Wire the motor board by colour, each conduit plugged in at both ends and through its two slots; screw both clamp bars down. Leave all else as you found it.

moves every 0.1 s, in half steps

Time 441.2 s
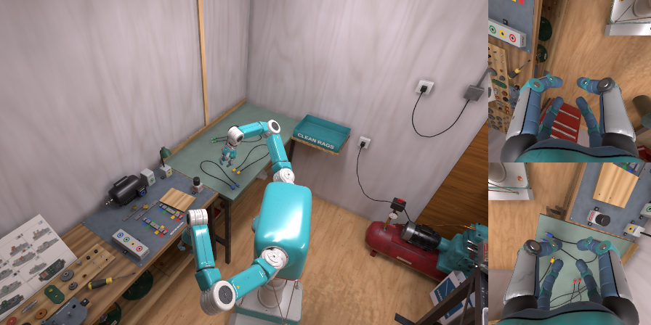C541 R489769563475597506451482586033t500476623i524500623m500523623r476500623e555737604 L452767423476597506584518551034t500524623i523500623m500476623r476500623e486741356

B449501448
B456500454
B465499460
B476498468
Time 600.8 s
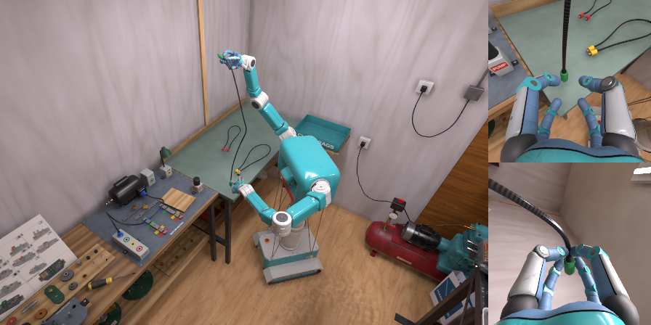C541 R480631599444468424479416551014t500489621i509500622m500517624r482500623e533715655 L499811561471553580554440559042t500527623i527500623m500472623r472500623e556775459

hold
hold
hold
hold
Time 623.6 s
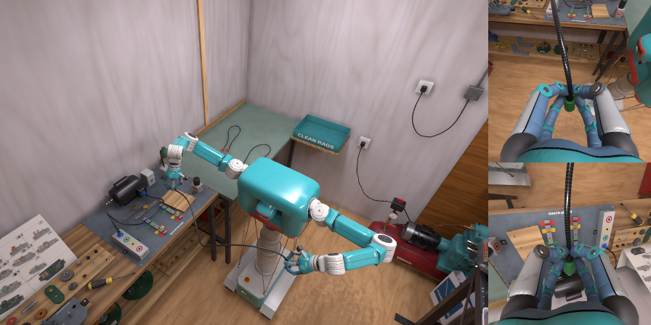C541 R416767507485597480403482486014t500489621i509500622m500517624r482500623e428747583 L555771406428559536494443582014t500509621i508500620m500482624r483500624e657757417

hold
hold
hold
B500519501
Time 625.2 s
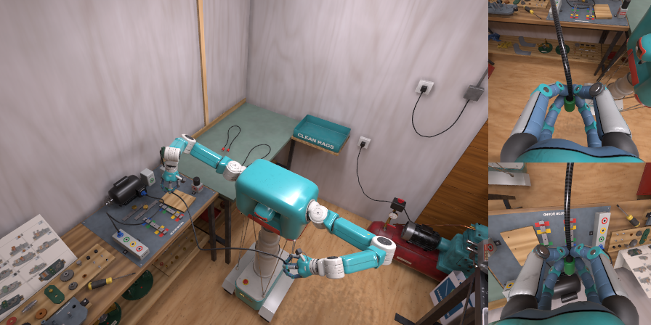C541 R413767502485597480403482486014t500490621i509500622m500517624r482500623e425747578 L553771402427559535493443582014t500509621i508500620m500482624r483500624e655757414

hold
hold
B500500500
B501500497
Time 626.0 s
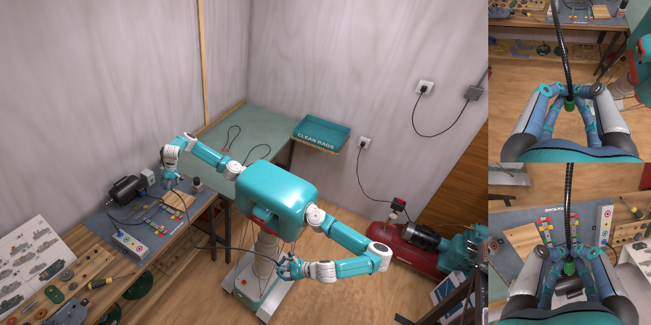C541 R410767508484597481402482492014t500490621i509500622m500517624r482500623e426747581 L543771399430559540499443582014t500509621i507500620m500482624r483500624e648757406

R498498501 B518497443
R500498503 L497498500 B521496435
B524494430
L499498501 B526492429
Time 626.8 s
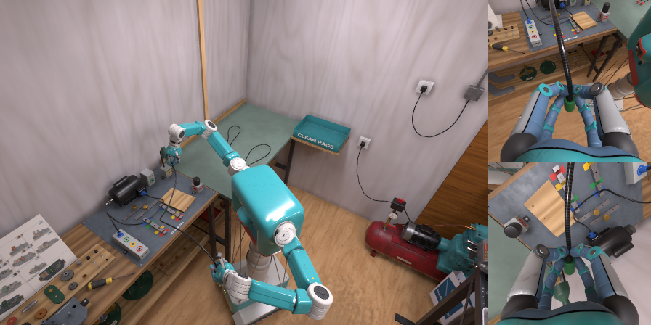C541 R406767558477597490409482537014t500490621i509500622m500517624r482500623e452748616 L476771401455559567536443574013t500509621i507500620m500482624r483500624e574758361

B526483450
B525481454
B524480461
B521478468
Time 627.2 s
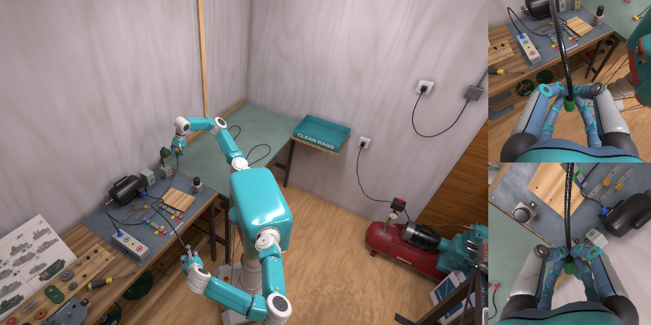C541 R410767577476597495417482554014t500490621i509500622m500517624r482500623e467748625 L448771410469559574549443566013t500509621i507500620m500482624r483500624e536758351

R498498500 L500498500 B518477477
B514475488
L502498498 B510474499
B505473510
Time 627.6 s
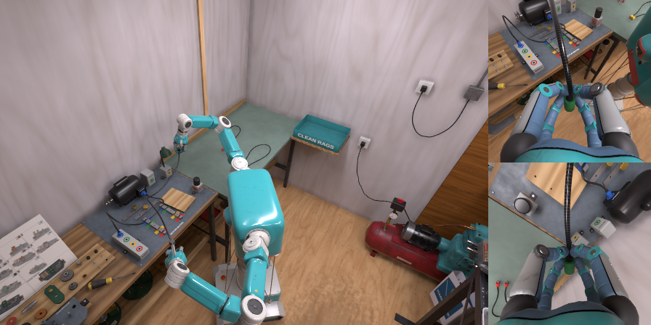C541 R411767585475597497422482560014t500490621i509500622m500517624r482500623e474748629 L435771415475559577555443562013t500509621i507500620m500482624r483500624e515758349

R504496499 B502473515
L508494499 B501474506
B501474499
B501474496
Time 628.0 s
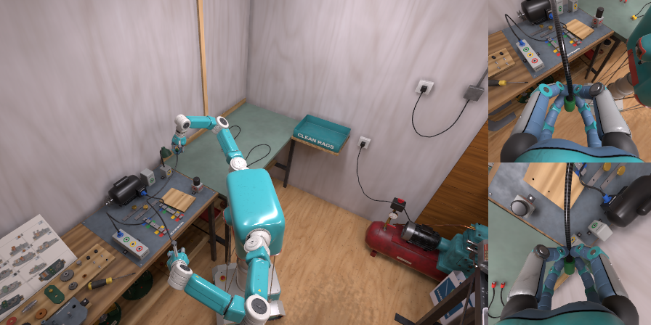C541 R409767583475597496421482558014t500490621i509500622m500517624r482500623e470747628 L437771413473559576553443563013t500509621i507500620m500482623r483500624e518757349

B501474493
B502474491
B503474490
R502498502 B504473493
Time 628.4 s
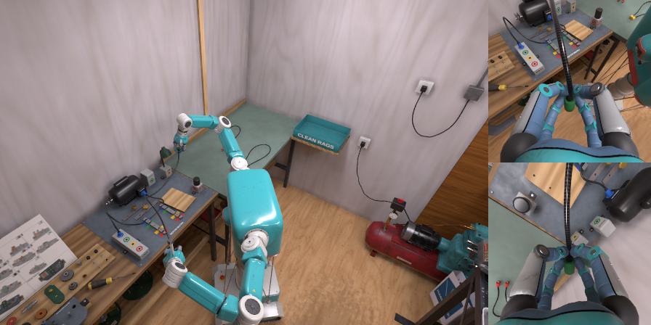C541 R411767586475597497423482561014t500490621i509500622m500517624r482500623e474747629 L433771416476559577556443561013t500509621i507500620m500482623r483500624e512757349

B504472494
B504472495
B504471495
B505471494
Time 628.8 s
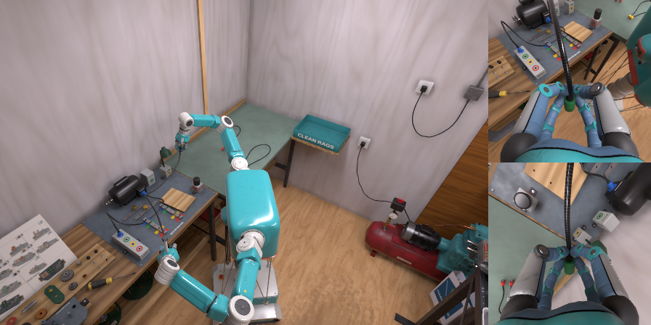C541 R413767590475597498426482565014t500490621i509500622m500517624r482500623e478748630 L427771419480559578558443558013t500509621i507500620m500482623r483500624e503757349

B505470494
B505469497
B506469497
B506468497
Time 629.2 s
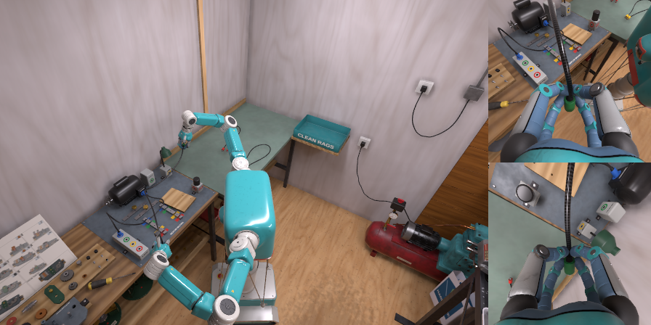C541 R417767596475597500431482570014t500490621i509500622m500517624r482500623e484748632 L419771425485559579562443554013t500509621i507500620m500482623r483500624e490758349

B505467502
B505467500
B506466498
B505465501
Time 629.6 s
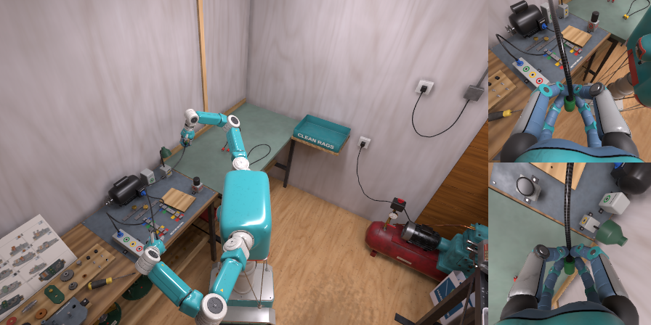C541 R419767601475597501434482573014t500490621i509500622m500517624r482500623e488747633 L414771429489559580565443551013t500509621i507500620m500482623r483500624e479757350

B505465503
B505465499
B505464502
B504463504
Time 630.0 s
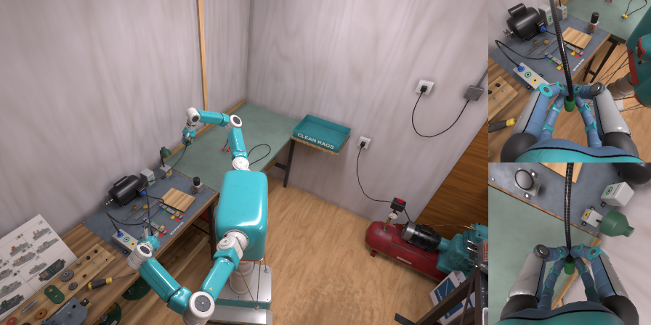C541 R421767606475597502438482577014t500490621i509500622m500517624r482500623e492748633 L406771434493559580567443547013t500509621i507500620m500482623r483500624e469757352

B504463504
B503462504
B503462505
B502461504
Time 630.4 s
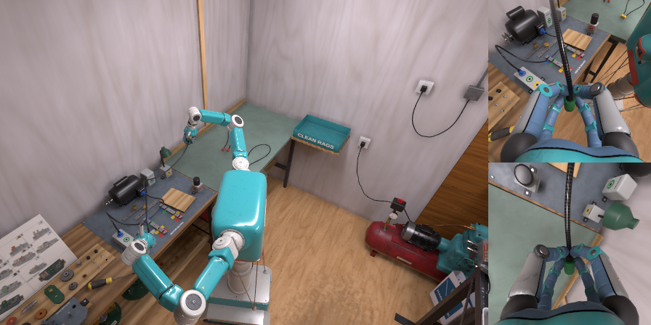C541 R423767608475597503441482578014t500490621i509500622m500517624r482500623e494748634 L402771437496559580569443545013t500509621i507500620m500483623r482500624e461757353

B502461505
B501461504
B500460505
B500460504
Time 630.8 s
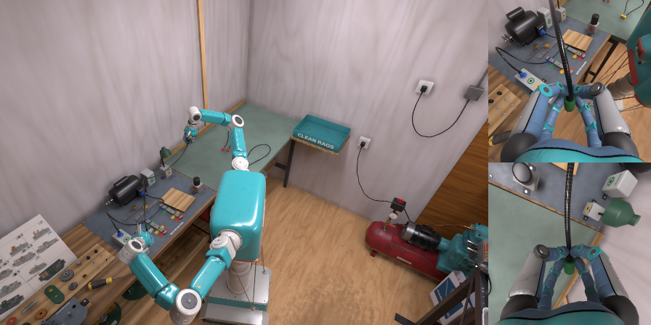C541 R423767609475597504442482579014t500490621i509500622m500517624r482500623e495748634 L399771439497559580570443544013t500509621i507500620m500483623r482500624e457757354

R502496500 B500460502
B499460502
hold
hold
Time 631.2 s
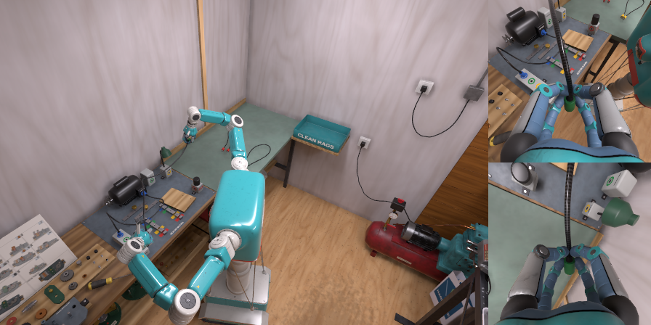C541 R422767609475597504442482579014t500490621i509500622m500517624r482500623e494747634 L399771439497559580570443544013t500509621i507500620m500483623r482500624e456757354

hold
hold
hold
L500498500
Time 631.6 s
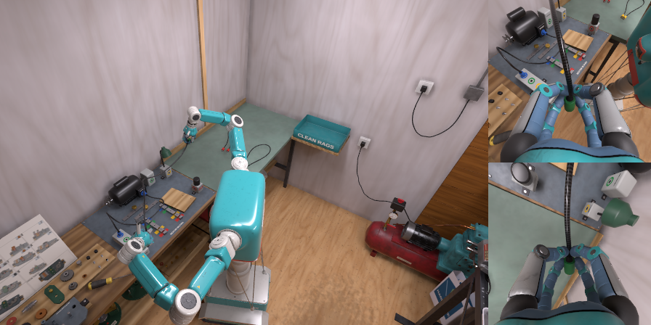C541 R422767609475597504442482579014t500490621i509500622m500517624r482500623e494747634 L399771439497559580569443544013t500509621i507500620m500483623r482500624e457757354

hold
hold
B500500500
hold
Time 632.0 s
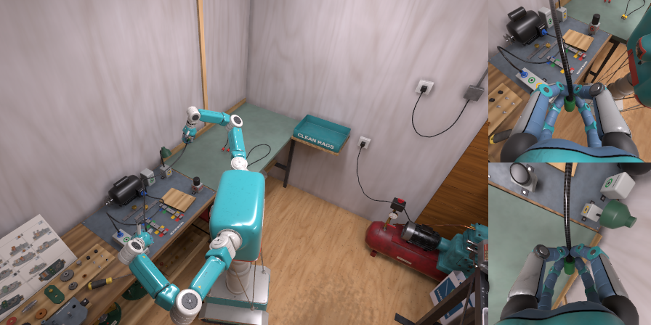C541 R420767608475597503441482578014t500490621i509500622m500517624r482500623e492747634 L399771438496559580569444545013t500509621i507500620m500483623r482500624e457758354

hold
hold
hold
hold
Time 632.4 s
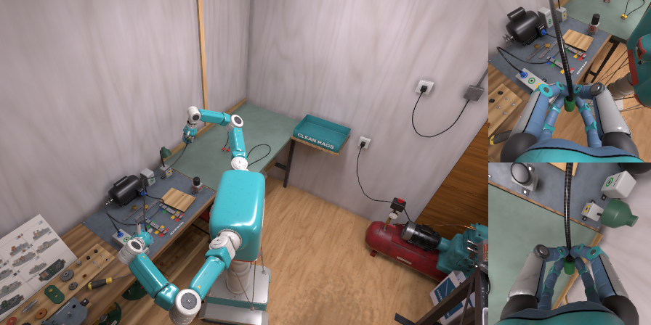C541 R421767609475597503442482579014t500490621i509500622m500517624r482500623e493747634 L399771439497559580569443544013t500509621i507500620m500483623r482500624e457757354

hold
hold
hold
hold
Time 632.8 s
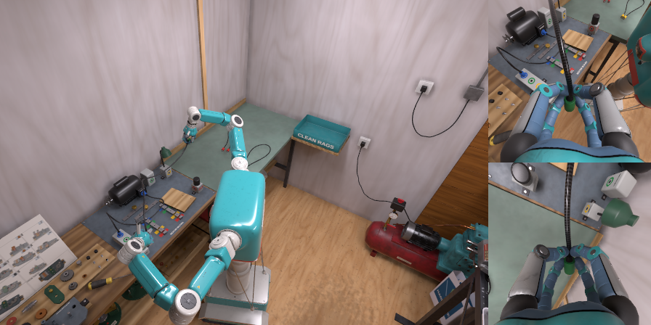C541 R422767609475597504442482579014t500490621i509500622m500517624r482500623e494747634 L399771439497559581570443544013t500509621i507500620m500483623r482500624e456758354

hold
hold
hold
hold
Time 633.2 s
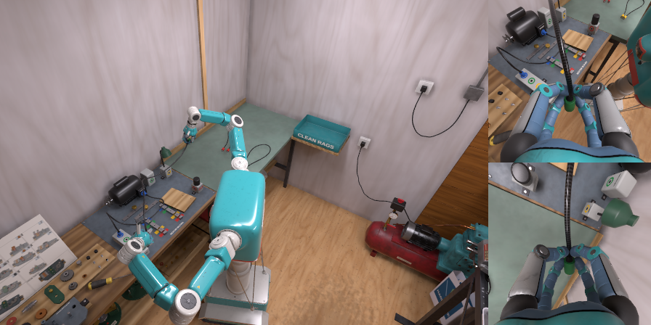C541 R422767609475597504442482579014t500490621i509500622m500517624r482500623e494747634 L399771439497559581570443544013t500509621i507500620m500483623r482500624e456758354

hold
hold
hold
hold
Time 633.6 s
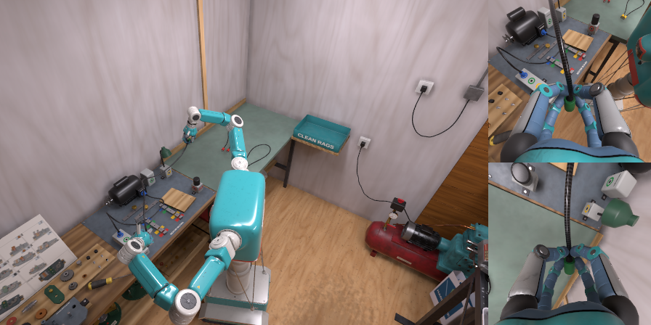C541 R422767609475597504442482579014t500490621i509500622m500517624r482500623e494747634 L399771439497559581570443544013t500509621i507500620m500483623r482500624e456758354

B499500503
B495500514
B490500530
R504496498 B485500542
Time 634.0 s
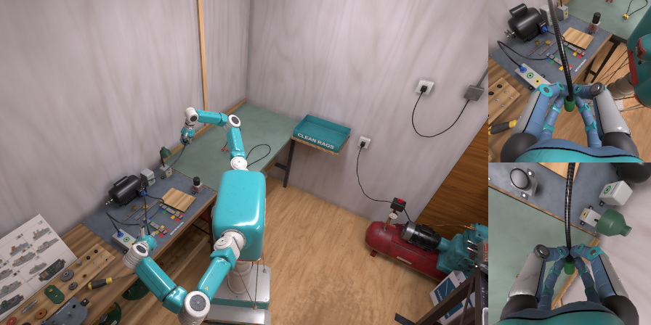C541 R418767604475597502437482576014t500490621i509500622m500517624r482500623e490748634 L405771433492559580567443548013t500509621i507500620m500483623r482500624e465758352

R504496498 L506496498 B480502551
R500498498 B477503561
L502498498 B475504571
B475505579
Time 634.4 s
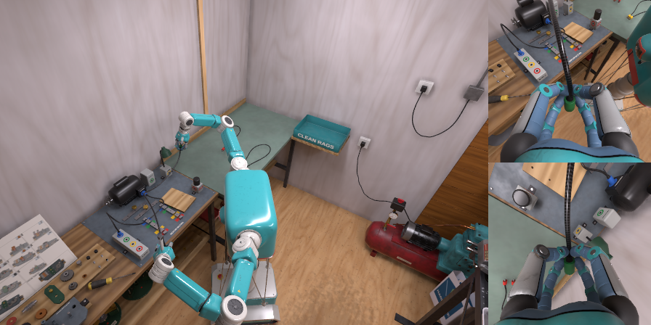C541 R412767590475597498426482565014t500490621i509500622m500517624r482500623e478747631 L427771419480559578559443558013t500509621i507500620m500483623r482500624e497757349

B475506583
R498498500 L500498500 B477507585
B480509583
B483510576
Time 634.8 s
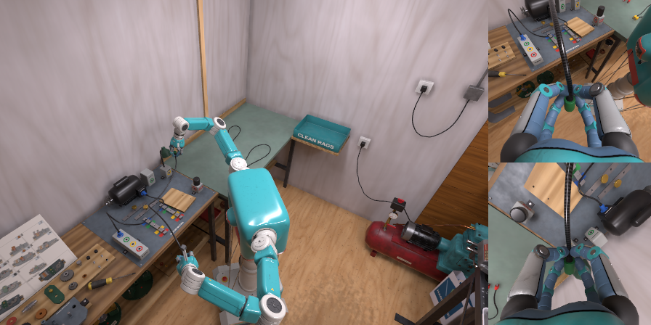C541 R407767574476597494417482552014t500490621i509500622m500517624r482500623e466747625 L449771407467559574548443567013t500509621i507500620m500483623r482500624e530757350

R500498500 B488511563
B493512545
R498498499 L496498499
R499498504
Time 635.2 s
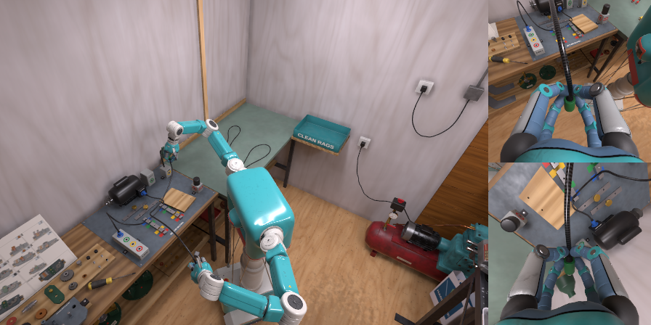C541 R402767563476597492412482544014t500490621i509500622m500517624r482500623e454747618 L459771401461559570542443571013t500509621i507500620m500483623r482500624e549757352

R502498505 L497498503 B500514501
L502496505 B500515497
B500515494
B500515493
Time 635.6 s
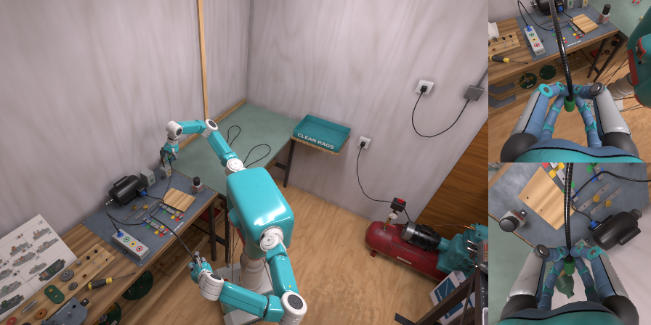C541 R401767563476597492412482544014t500490621i509500622m500517624r482500623e453747618 L459771401460559570541443571013t500509621i507500620m500483623r482500624e549758352

B501515491
B501515490
B501515488
B501514490
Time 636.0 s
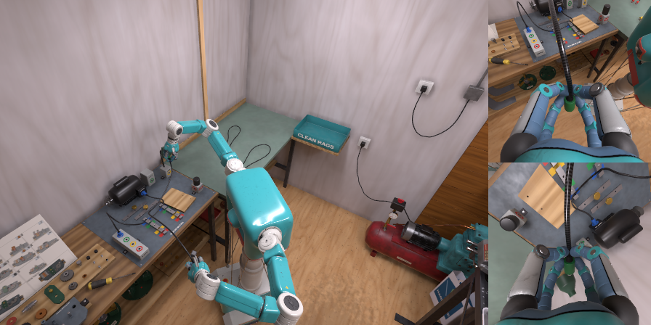C541 R401767565476597492413482545014t500490621i509500622m500517624r482500623e455748619 L456771402462559571543443571013t500509621i507500620m500483623r482500624e546758352

B501514490
B501513490
B502513489
B502513489
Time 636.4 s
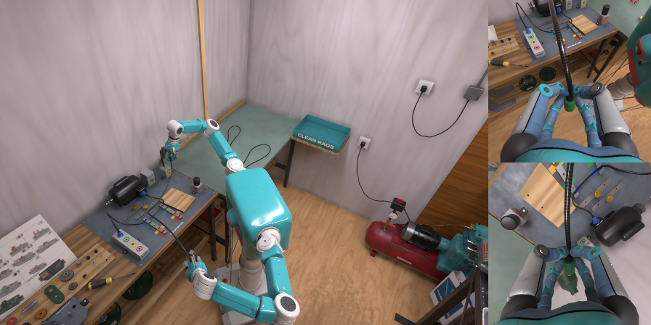C541 R402767566476597492413482546014t500490621i509500622m500517624r482500623e456747620 L454771403463559571544443570013t500509621i507500620m500483623r482500624e543757351

B502513486
B502512487
B502512487
B502511487
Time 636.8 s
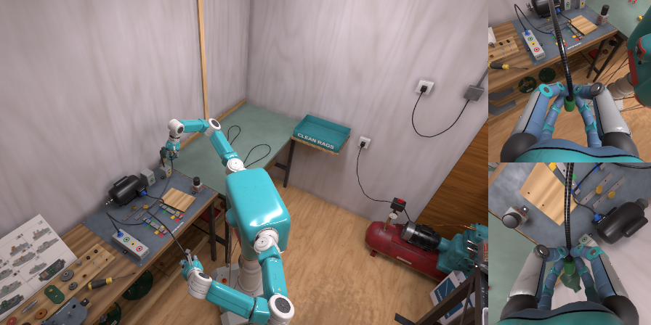C541 R402767569476597493414482549014t500490621i509500622m500517624r482500623e458747621 L451771404464559572545443569013t500509621i507500620m500483623r482500624e538757350

B503511486
B503511486
B503510485
B503510485
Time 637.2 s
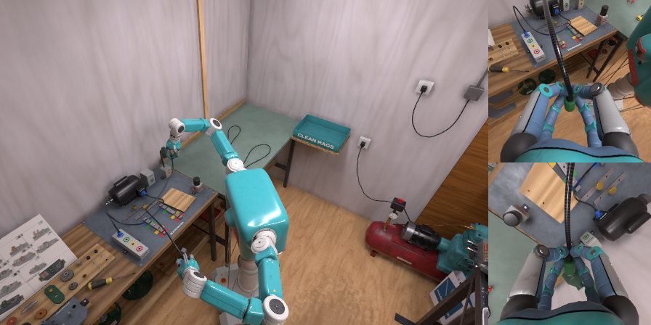C541 R403767571476597494416482551014t500490621i509500622m500517624r482500623e460747622 L447771405467559573547443567013t500509621i507500620m500483623r482500624e533757349

B503509485
B503509486
B502509486
B502508486
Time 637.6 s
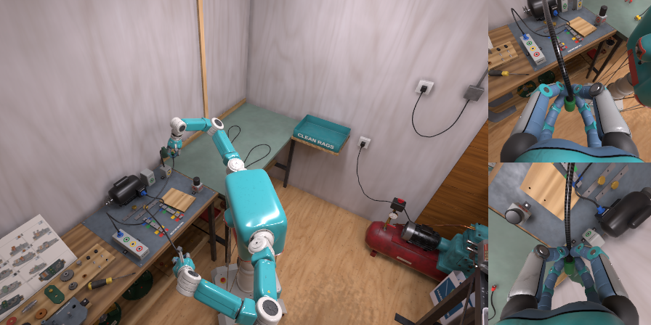C541 R405767575476597495418482554014t500490621i509500622m500517624r482500623e463747623 L443771407469559574550443566013t500509621i507500620m500483623r482500624e528757348

B503508489
B503507490
B503507488
B503507489
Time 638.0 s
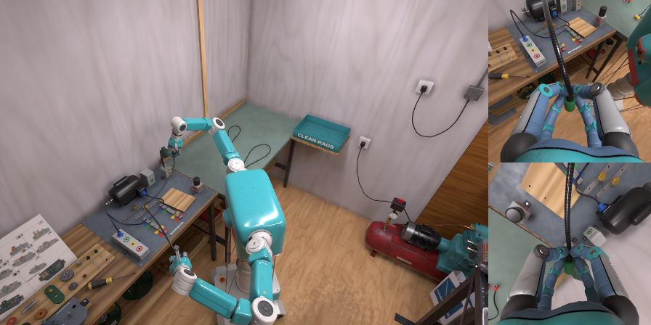C541 R405767576475597495419482555014t500490621i509500622m500517624r482500623e465748624 L440771408470559575551443565013t500509621i507500620m500483623r482500624e523757347

B502506489
B502506490
B502505492
B502505493
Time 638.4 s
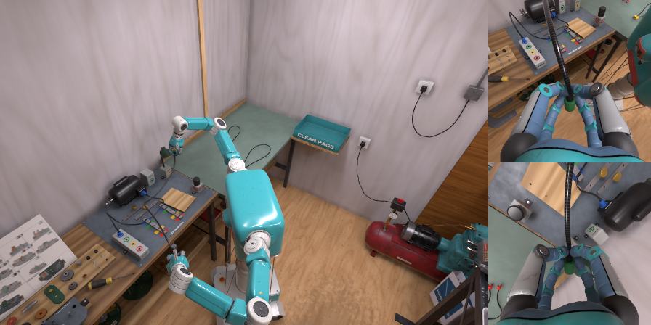C541 R406767578475597496420482557014t500490621i509500622m500517624r482500623e467747625 L438771409472559576552443564013t500509621i507500620m500483623r482500624e519757347

B502505494
B502505494
B501505495
B501504496
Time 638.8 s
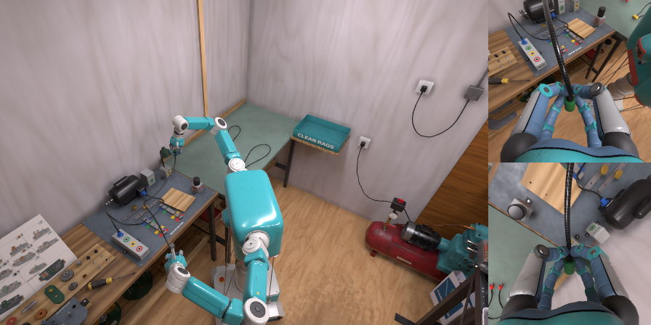C541 R407767580475597496421482558014t500490621i509500622m500517624r482500623e468747625 L436771410473559576553443563013t500509621i507500620m500483623r482500624e517757347

hold
hold
B501504497
Li476500481 B506504486
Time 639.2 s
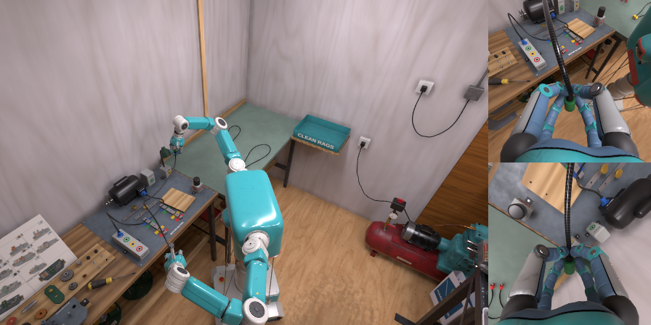C541 R407767580475597496421482559014t500490621i509500622m500517624r482500623e468748625 L435771411473559576553443563013t500510621i507500619m500483623r482500624e516758347

B512503468
R500498502 B517503449
L495500503 B518502440
L498498502 B515501443
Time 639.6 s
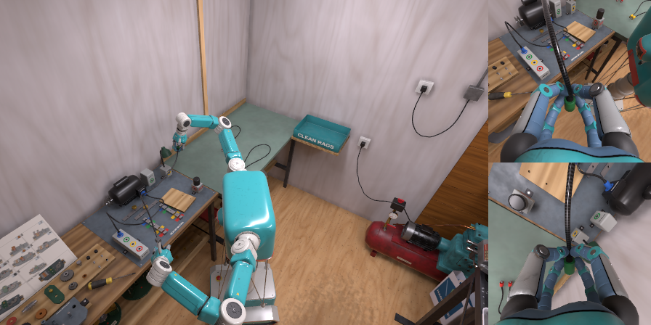C541 R411767591475597499428482567014t500490621i509500622m500517624r482500623e475748628 L419771419482559579560443556013t500510621i507500619m500483623r482500624e496758346

B510500461
hold
R502496498 B502497494
R504496498 L508496498 B502497497
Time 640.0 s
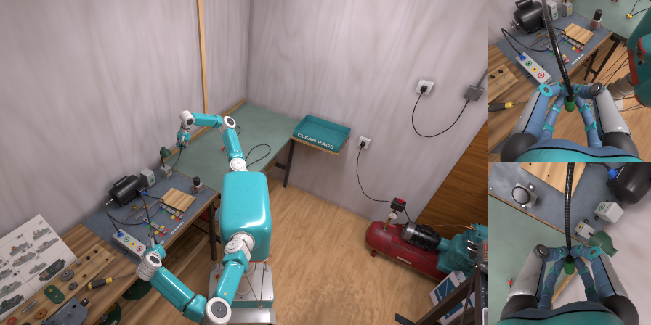C541 R414767595475597500431482570014t500490621i509500622m500517624r482500623e482748630 L415771423486559579563443554013t500510621i507500619m500483623r482500624e484758347

B502496497
B502496495
B503496494
B503496493
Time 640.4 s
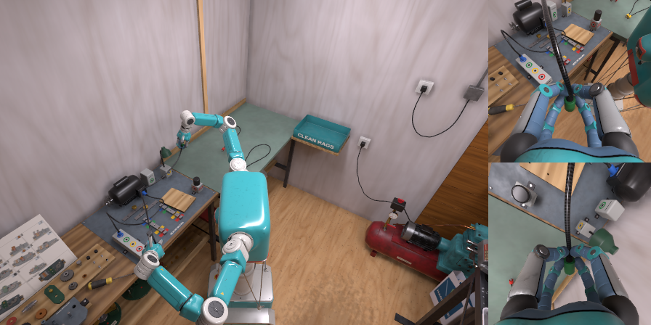C541 R414767596475597500432482571014t500490621i509500622m500517624r482500623e483748630 L413771424487559580563443553013t500510621i507500619m500483623r482500624e481758347

B503495493
B503495492
B504495491
B504494490
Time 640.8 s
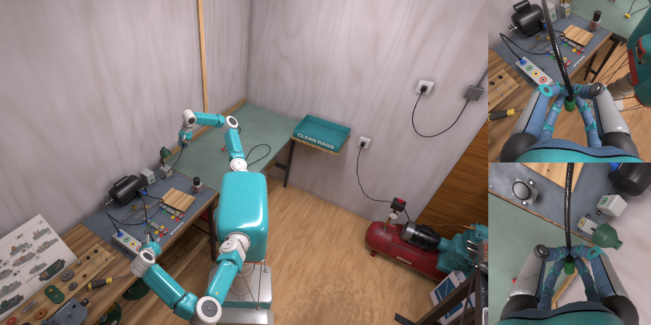C541 R416767599475597501435482574014t500490621i509500622m500517624r482500623e485748630 L409771427490559580565443550013t500510621i507500619m500483623r482500624e475757348

B504494491
B505493490
B505493490
B504492491
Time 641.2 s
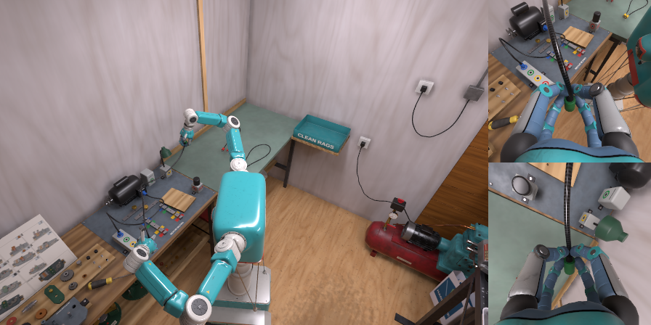C541 R417767602475597502438482576014t500490621i509500622m500517624r482500623e489748631 L404771431493559580567443548013t500510621i507500619m500483623r482500624e467758349

B504492489
B504491487
L502496500 B504490487
B504490485
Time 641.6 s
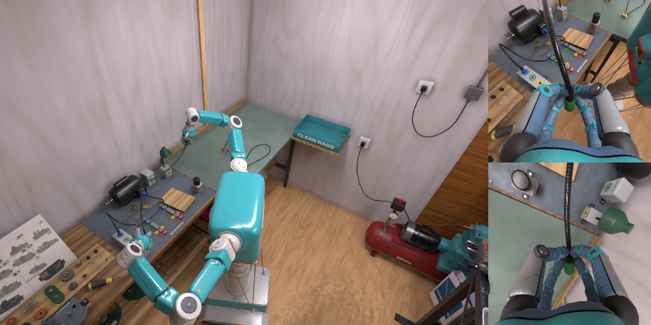C541 R421767606475597503442482579014t500490621i510500622m500517624r482500623e492748631 L398771436497559581569443544013t500510621i507500619m500483623r482500624e458758351

B504489486
B504488487
B504488486
B504487487
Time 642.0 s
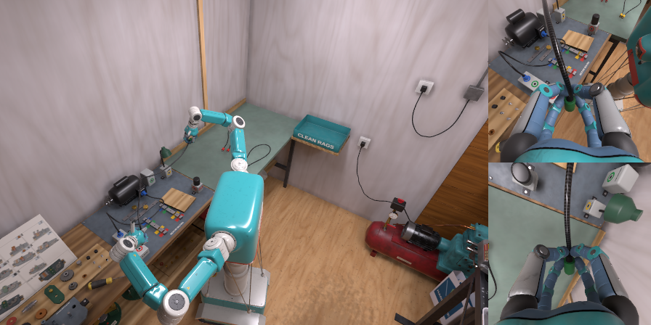C541 R424767611475597505446482582014t500490621i510500622m500517624r482500623e497748632 L392771442501559581572443540013t500510621i507500619m500483623r482500624e447758353

B504486487
B504485488
B504485489
B504484490
